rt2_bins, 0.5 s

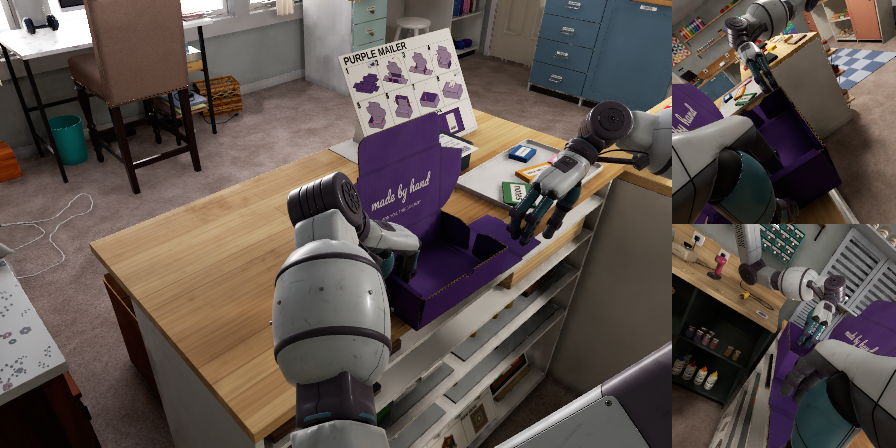R 464 -230 40, 4 27 -96, 15 95 28, 70, tips 21 13 153, 30 103 154, 6 103 154. L 544 114 40, 1 -6 -100, 6 100 -5, 5, tips 22 -42 153, 30 -66 154, 6 -67 154. Base. Camera 105 647 652, 61 -56 -57, -68 -74 0

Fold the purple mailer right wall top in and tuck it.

0 134 132 105 152 124 133 105 128 128 128 128 128 128 128 128 128 128 128 128 128 128 128 255 128 128 128 128 128 128 128 128 128 128 128 128
